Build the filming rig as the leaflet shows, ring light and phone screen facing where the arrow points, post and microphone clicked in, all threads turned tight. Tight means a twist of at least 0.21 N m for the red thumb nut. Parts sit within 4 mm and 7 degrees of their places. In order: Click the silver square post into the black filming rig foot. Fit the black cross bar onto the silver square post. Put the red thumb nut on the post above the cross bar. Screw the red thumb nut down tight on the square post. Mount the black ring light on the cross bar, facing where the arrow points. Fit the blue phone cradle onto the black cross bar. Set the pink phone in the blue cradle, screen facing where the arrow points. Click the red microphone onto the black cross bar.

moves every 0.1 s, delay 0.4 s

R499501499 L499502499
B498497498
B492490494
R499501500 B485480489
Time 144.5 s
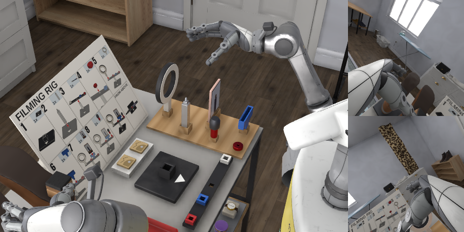C541 R519694545410528466461484591104t509490633i525612635m507613635r489613631e617756519 L435689405467543584590488541104t509510633i525388635m506387635r489387631e468704294

B478470483
L501500501 B472462479
B468456476
B464452473
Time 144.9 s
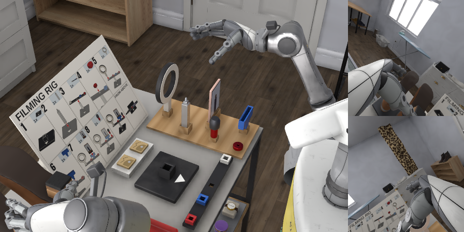C541 R526694550410529468463484591104t509490633i525612635m507613635r489613631e624756522 L439689411469543585591487539104t509510633i525388635m506387635r489387631e470703300

B462450471
B462450471
B465453473
B469457476
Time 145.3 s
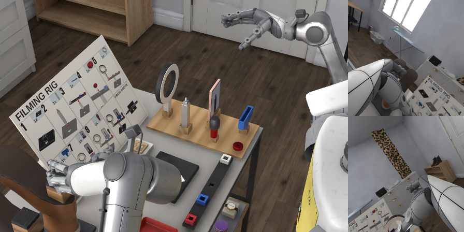C541 R554694571408529475469485594104t509490633i525612635m507613635r489613631e651756536 L458689439475543587594488533104t509510633i525388635m506387635r489387631e481703323

B473463479
B479472483
B486481489
B493491495
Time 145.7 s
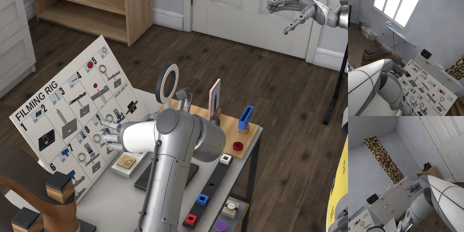C541 R588694591406528482477485596104t509490633i525612635m507613635r489613631e681755548 L481689468483543589596488525104t509510633i525388635m506387635r489387631e495703349

hold
hold
hold
hold
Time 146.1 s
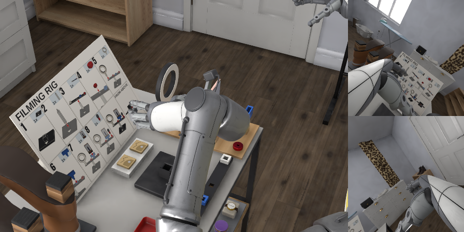C541 R604694598405528485481485597104t509490633i525612635m507613635r489613631e695755552 L492689479486543589597488521104t509510633i525388635m506387635r489387631e502703360

hold
hold
hold
R500500498 L501500498
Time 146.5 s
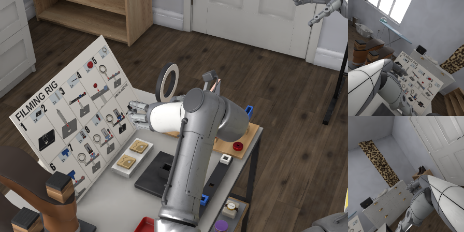C541 R603694598405529486481484597104t509490633i525612635m507613635r489613631e695755552 L492689478486543589597487521104t509510633i525388635m506387635r489387631e501703360

Rr500495501
Rr499471498
Ri501500500r499437474
Rr501439447
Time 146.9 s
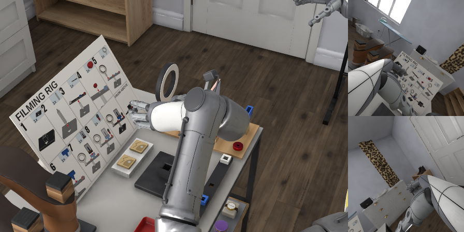C541 R603694598405529486481484597104t509490633i525612635m507613635r489613631e695756552 L492689479486543589597488521104t509510633i525388635m506387635r489387631e501703360

Rr505466447
Rr502494469
Rr499499491
Rr500499495
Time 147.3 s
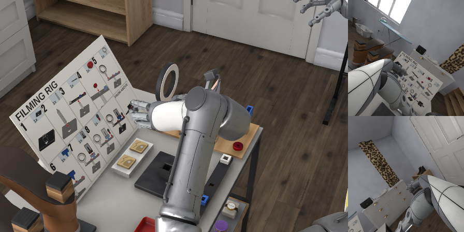C541 R603695598405529486481485597104t509490633i526612635m507613635r487551606e695756552 L492689479486543589597488521104t509510633i525388635m506387635r489387631e501703360

R497500496t501505501i500497501m500497500 L499501497
R490500492501498499500t501508501i500493501m500494500 L498501495
R481500488502496497500t502510500i500490500m500491500 L497501491
R474501484502495496500t502510500i500490499m500490500 L495500487
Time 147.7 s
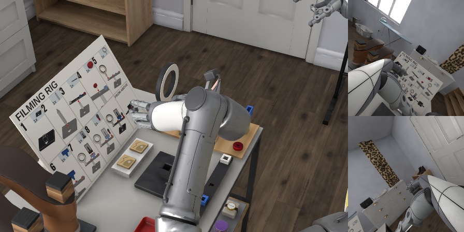C541 R603695598405529486481485597104t509490633i526612635m507613635r489543574e695756552 L492689479486543589597488521104t509510633i525388635m506387635r489387631e501703360

R468503480502494495500t502510500i500491499m500489500 L493500482
R463505477503492493500t502510500i500491500m500489500 L491500478
R459507475504490492500t502510500i500490500m500489500 L490500474
R458508475504490492500t502511500i500490500m500489500 L489500471
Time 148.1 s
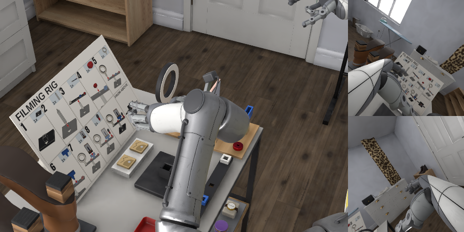C541 R595695594407532481475483595085t511501634i526601635m506603635r489543571e693753556 L491689476486543589597488521104t509510633i525388635m506387635r489387631e502703357

R457509475504489492500t502510500i500489500m500489500 L487501468
R458510474504489491500t502509500i500489500m500489500 L486500465
R457512474505489491500t501509500i500490500m500490500 L485499463
R457512475505488491500t500505499i500497499m500497499r500500499 L485500461
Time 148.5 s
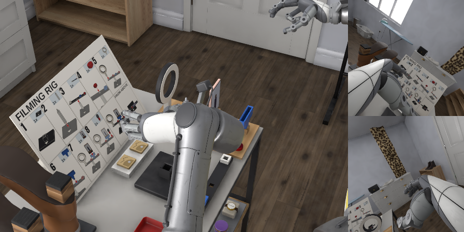C541 R578699584415544471460482590060t513514634i526589635m506589635r489543571e687746566 L487688466486543589597488521104t509510633i525388635m506387635r489387631e507704345

R457513475504488490500t500497500i500499500m500499500r500501500 L484500461
R457513474504488490500t500499500i500499500m500498500e469481519 L483500460e512499484
R457514474505488491500i500501500m501500500r500500501 L484501459
R458515474505488491500t501515497i499494499m500494498r500500498 L484501460
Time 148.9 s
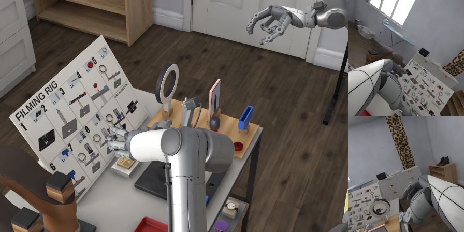C541 R560705573428557461443483580037t514524634i526577635m506577635r489543571e676735577 L480688451486543589597488521104t509510633i525388635m506387635r489387631e516703329

R458516473504488491500t500501500i500499500m500499500r500499500 L485500461
R458517473504489492500t500501500i500500501e456499507 L486500462
R459518474504490493500t500508499i500496500m500496500r500500499e454508503 L486501463
R463518476503491493500t499498500i500501500m500501500r500500501e459510500 L487501466
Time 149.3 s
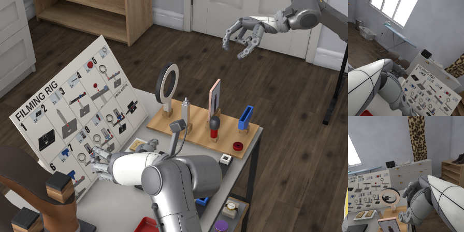C541 R544711564443568454429487569038t514523634i526577635m507577635r489544571e664725585 L474687436486543589597488521104t509510633i525388635m506387635r489387631e525703319

R467518478503492494500t499497501i500501500e464512497 L488500468
R472517480503493495500m500503501r500500501e470513495 L490500471
R477517482502494496500 L492501475
R483516486501496497500 L493501479
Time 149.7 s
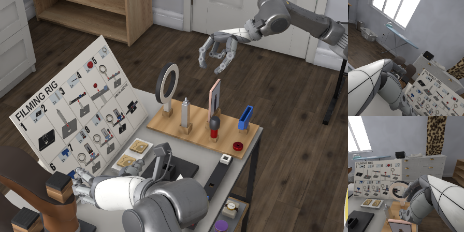C541 R525720552462578450417494555025t516532633i525573635m507573635r489543570e636720589 L466687419486543589597487521104t509510633i525388635m506387635r489387631e537702308

R488514489501497498500 L495501483
R492511492501498499500 L497501488
R496509494501498499500 L499501493
L500501496
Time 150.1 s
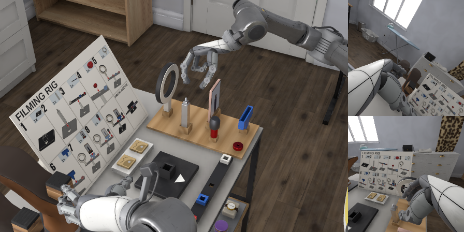C541 R515728545472582449412499547035t514526634i525576635m507576635r489543571e622724587 L462687408486543589597487521104t509510633i525388635m506387635r489387631e542703304

R500501497
hold
hold
hold
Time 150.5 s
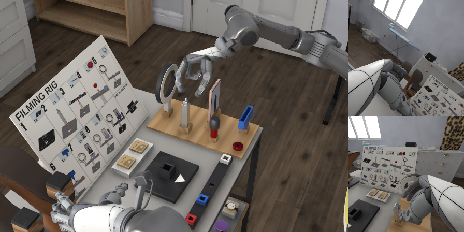C541 R513732544475583450410500544035t514525634i525576635m507576635r489543571e619725586 L460686406486543589597487521104t509510633i525388635m506387635r489387631e543704304

hold
R500500497
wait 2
R499506495
R498512493
R497516491
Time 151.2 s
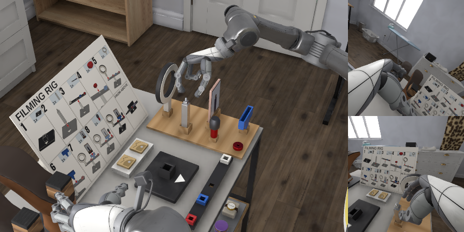C541 R513732543475583450410500544035t514525634i525576635m507576635r489543571e619725586 L460686406486543589597487522104t509510633i525388635m506387635r489387631e543704304

R497517490
R497515491
R497513492t500503500i500499500m500498500
R498509493t501506500i500495500m500495500
